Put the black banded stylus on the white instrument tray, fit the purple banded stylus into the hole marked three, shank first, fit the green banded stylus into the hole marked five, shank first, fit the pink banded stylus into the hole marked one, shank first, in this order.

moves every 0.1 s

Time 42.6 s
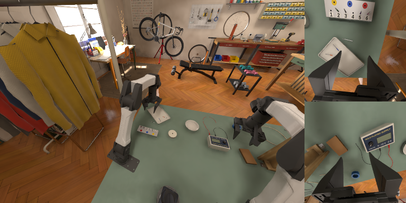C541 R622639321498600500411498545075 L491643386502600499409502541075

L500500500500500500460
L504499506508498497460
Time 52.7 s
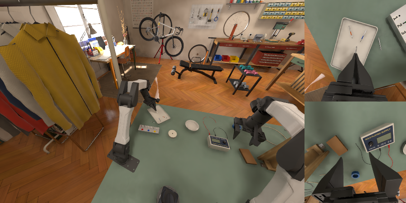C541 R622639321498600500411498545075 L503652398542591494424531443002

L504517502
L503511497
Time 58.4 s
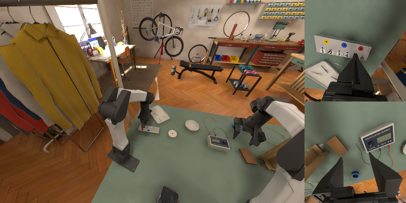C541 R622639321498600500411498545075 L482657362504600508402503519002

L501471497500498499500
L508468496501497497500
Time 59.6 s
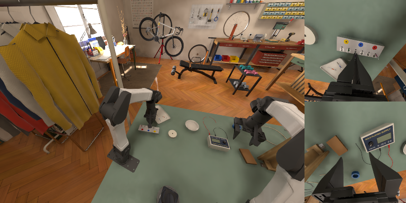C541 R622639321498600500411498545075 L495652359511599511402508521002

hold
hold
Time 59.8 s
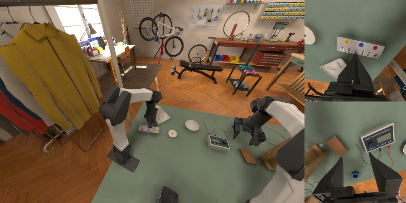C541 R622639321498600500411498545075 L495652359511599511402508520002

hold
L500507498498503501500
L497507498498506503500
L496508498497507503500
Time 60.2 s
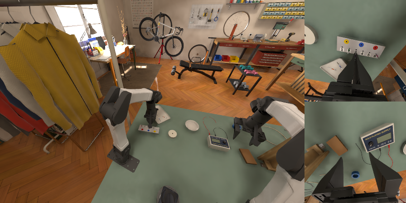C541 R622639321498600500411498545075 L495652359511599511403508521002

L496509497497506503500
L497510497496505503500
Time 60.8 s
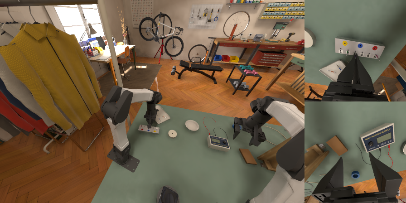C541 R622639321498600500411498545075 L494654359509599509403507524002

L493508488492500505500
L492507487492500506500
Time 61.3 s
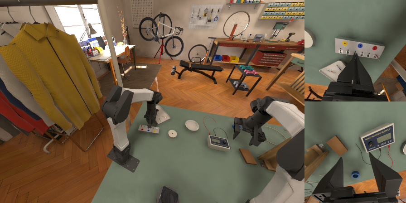C541 R622639321498600500411498545075 L494654359508599508403506524002

L493511490494500505500
L498515497497500502500
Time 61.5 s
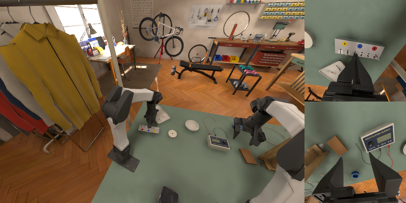C541 R622639321498600500411498545075 L494654359508599507403506524002

L499519497
L498523497
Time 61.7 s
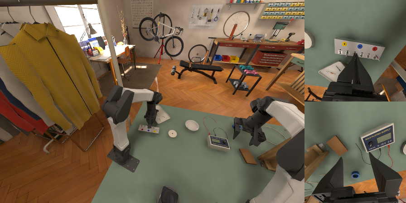C541 R622639321498600500411498545075 L494656359508599507403506524002

L498522496497500502500
L498518496
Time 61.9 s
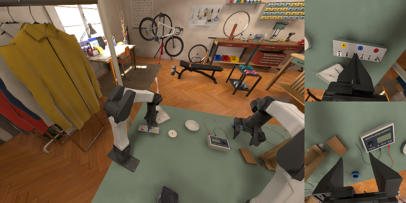C541 R622639321498600500411498545075 L494658359507600507403506524002

L498512496
L498511496497500502500
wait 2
L498507497498500501510
L499502498499500501500
L499492498500500500500
L498482497500499500514
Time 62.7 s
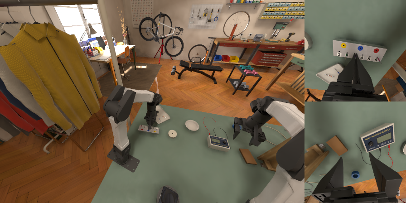C541 R622639321498600500411498545075 L494657359507600507403505524002

L497474499501498501500
L498469500502496501500
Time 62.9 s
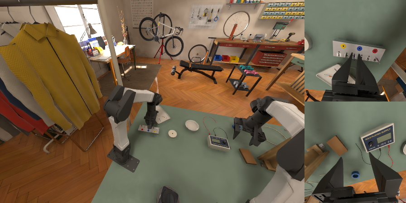C541 R622639321498600500411498545075 L494656358506600505403505524016

L504470502502495501500
L510478502502495502500
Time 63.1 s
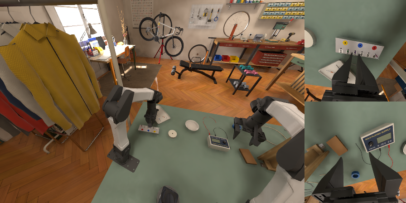C541 R622639321498600500411498545075 L495652359507600507403505522016

L517486502502495501500
L523492503503496500500
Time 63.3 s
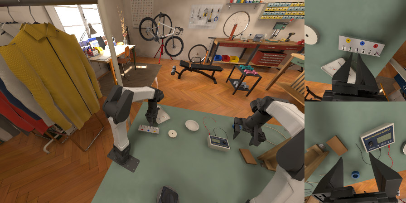C541 R622639321498600500411498545075 L497650359507599509402506521016

L521498502503497500500
L516501502
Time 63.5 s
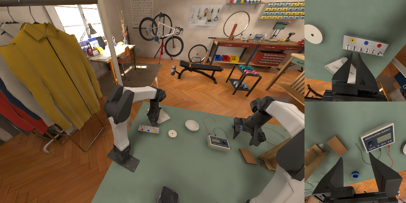C541 R622639321498600500411498545075 L500649359508599510402506521016

L509503502501498501500
hold
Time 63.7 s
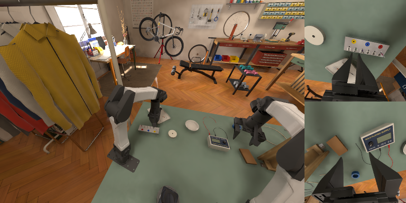C541 R622639321498600500411498545075 L501650358508599509402506521016

hold
L504511503500503499500
L504522502499507499500
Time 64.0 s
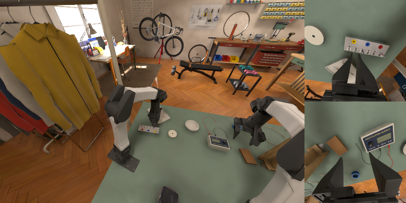C541 R622639321498600500411498545075 L501650358508599509402506520016

L502530500497508499500
L499536496496507501500
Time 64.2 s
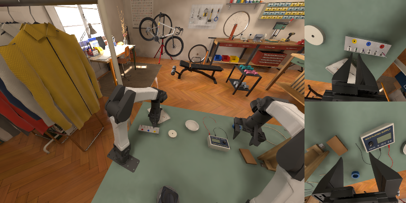C541 R622639321498600500411498545075 L502652359509599509403506523016

L498531494
L500522495497504500500
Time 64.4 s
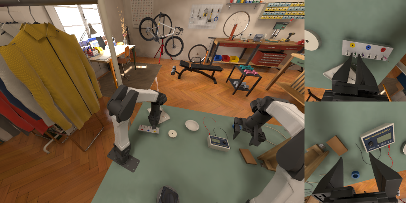C541 R622639321498600500411498545075 L500657358507600506403505525016

L502514498
L503509500499502499491
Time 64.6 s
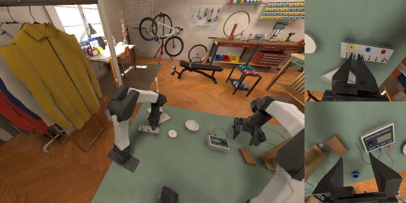C541 R622639321498600500411498545075 L500658357507600506403505525016

L501504500499501499500
L500500500500500500500
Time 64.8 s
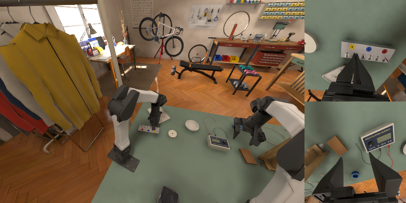C541 R622639321498600500411498545075 L501658358507600507403505525004

L499499499500500500495
hold
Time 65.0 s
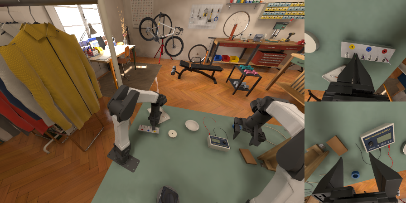C541 R622639321498600500411498545075 L501658358507600507403505525002

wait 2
L499491498
L498483497
L498475496
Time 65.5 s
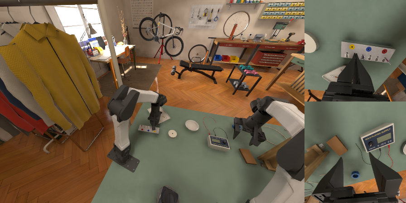C541 R622639321498600500411498545075 L500658358507600506403505525002

L498468496
L498462497500501499500
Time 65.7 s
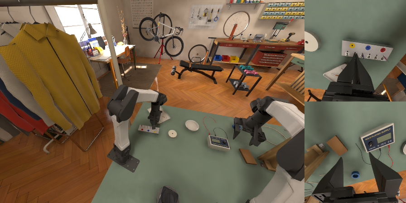C541 R622639321498600500411498545075 L500654358507600506403505525002

L496460498501502499500
L490462503503503500500
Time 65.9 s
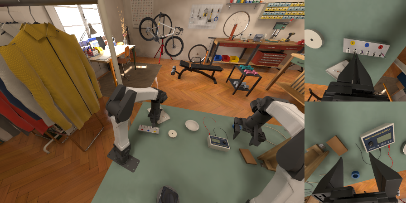C541 R622639321498600500411498545075 L500650358507599507403505525002

L482467507504502500500
L474477510505502498500
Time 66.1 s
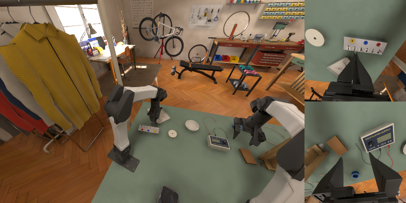C541 R622639321498600500411498545075 L499646359508599508404505526002

L468486513505500496500
L463494514506499496500
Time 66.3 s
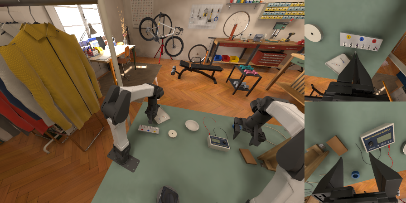C541 R622639321498600500411498545075 L494644362509599512403506524002

L461502511506499496500
L469510509505499497500
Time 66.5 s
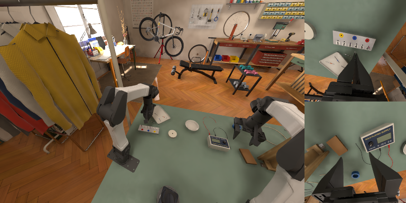C541 R622639321498600500411498545075 L487644363508599513403506522002

L479515509505499496500
L490522506502500497500
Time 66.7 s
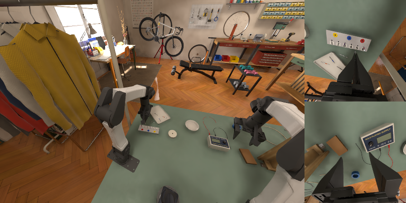C541 R622639321498600500411498545075 L483647363508599513402505520002

L496527502500501498500
L500524500498502499500
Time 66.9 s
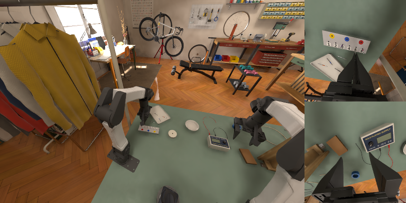C541 R622639321498600500411498545075 L482650363508599513402505520002

L501519499
L501514500
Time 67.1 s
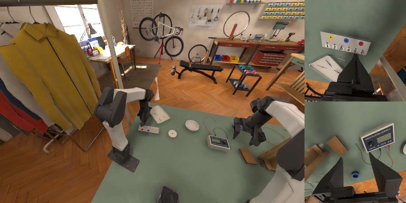C541 R622639321498600500411498545075 L482652363508599512402505520002

hold
hold
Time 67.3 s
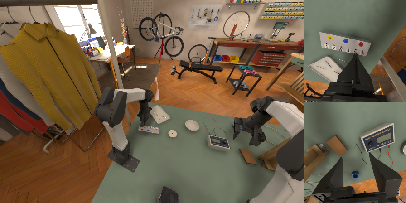C541 R622639321498600500411498545075 L482653363508599512402505520002

hold
L500506499498502500500
L498507498497502502500
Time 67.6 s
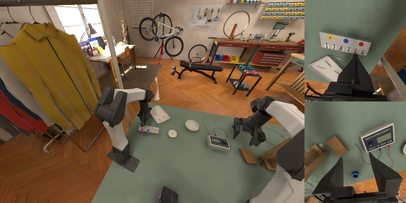C541 R622639321498600500411498545075 L482653363508599513402505520002

L498508497496502502500
L498509497
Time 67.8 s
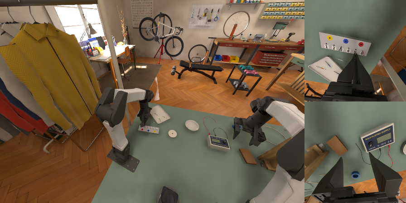C541 R622639321498600500411498545075 L482653363508599512402505521002

L498509497495502502500
L498509497495502502500
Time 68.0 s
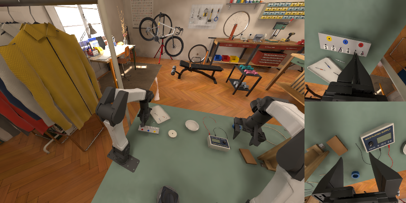C541 R622639321498600500411498545075 L482654363507599511402505521002

L497508495495502503500
L496507494494501503500
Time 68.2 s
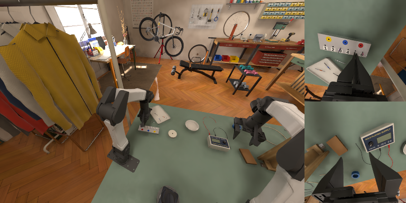C541 R622639321498600500411498545075 L482655363507599510402504521002

L495507491493500503500
L493506488492500504500
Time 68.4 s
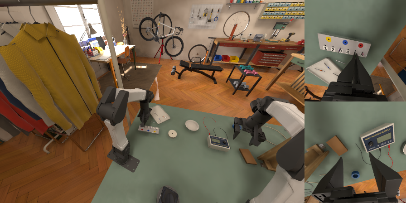C541 R622639321498600500411498545075 L482655363506599509402504521002

L492506486491500504500
L492506484490500505500
L491506482489500505500
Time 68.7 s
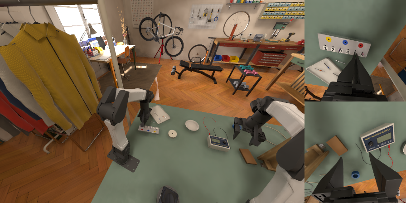C541 R622639321498600500411498545075 L482655362506599509402504521002

hold
L494509488493500503500
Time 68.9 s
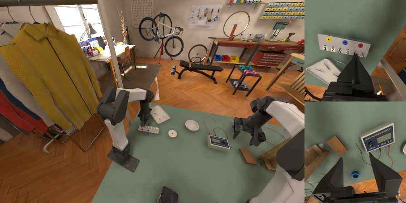C541 R622639321498600500411498545075 L481655362505600508402504521002

L498513496497500501500
L499517498498500501500
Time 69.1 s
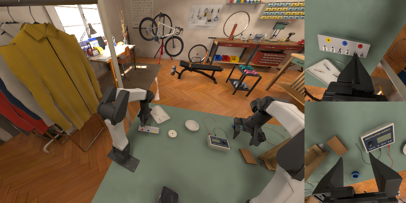C541 R622639321498600500411498545075 L481655362505600507402504521002

L499521498
L499521496
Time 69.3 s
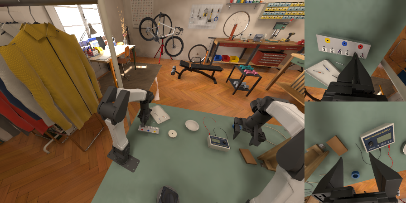C541 R622639321498600500411498545075 L482657362505600507402504521002

L498517496
hold
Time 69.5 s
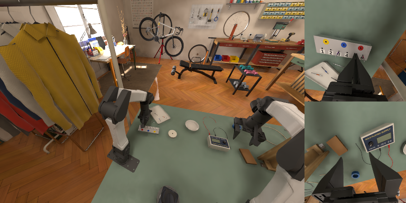C541 R622639321498600500411498545075 L482658362505600507402504521002

L498509496497499501500
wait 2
L499506497498500501510
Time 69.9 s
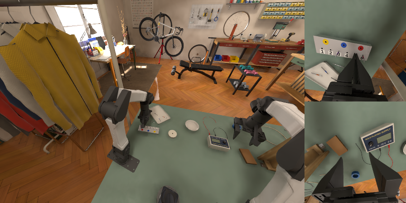C541 R622639321498600500411498545075 L482659362505600507402504521002

L499502498499500500500
L499492498
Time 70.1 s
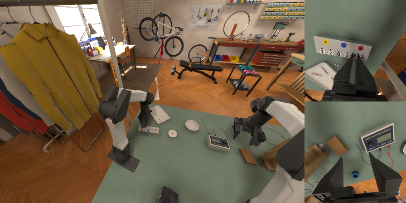C541 R622639321498600500411498545075 L482658362505600507402504521012

L499482498500500500504
L497475498501501501500
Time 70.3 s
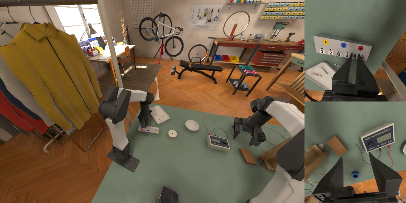C541 R622639321498600500411498545075 L482658362505600507402504521016

L494468501503502501500
L491467505505502501500
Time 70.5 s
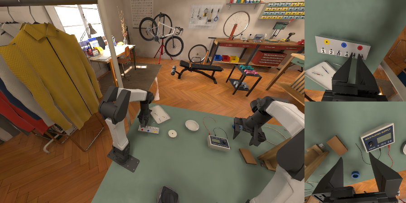C541 R622639321498600500411498545075 L481656361504600506402503521016

L486470507506501501500
L482481506505500502500
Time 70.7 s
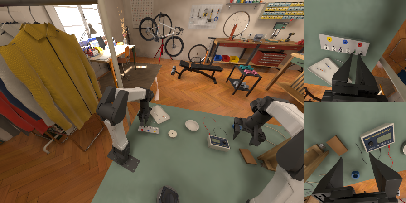C541 R622639321498600500411498545075 L481652362505600508402503521016

L478492505504499502500
L480496504504499502500
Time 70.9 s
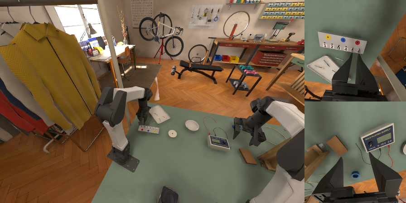C541 R622639321498600500411498545075 L478650363505599510402503520016

L484498502
L488499499502500502500
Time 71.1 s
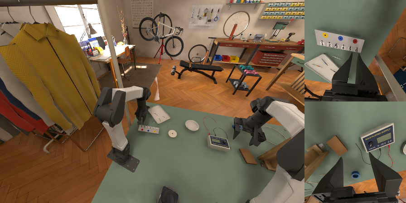C541 R622639321498600500411498545075 L477650364505599511402503519016

hold
hold
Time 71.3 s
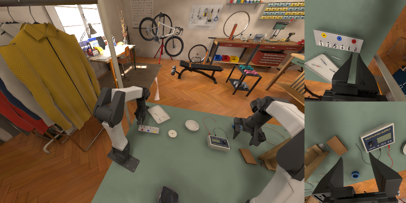C541 R622639321498600500411498545075 L476650364505599512402502519016

hold
L496499498501502501500
L498500497501504500500
L499510500
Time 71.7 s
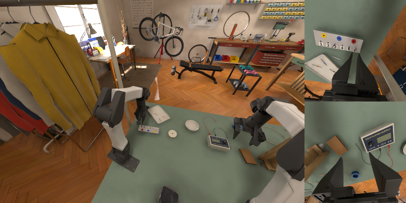C541 R622639321498600500411498545075 L476650364505599512402502520016

L500520503
L499527502500502501500
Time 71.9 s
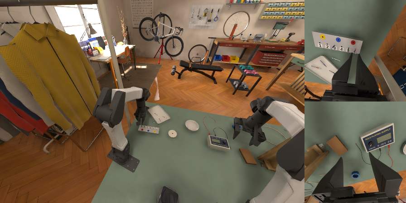C541 R622639321498600500411498545075 L476651364505599511402502521016

L499529502499502501500
L499526501498502501500
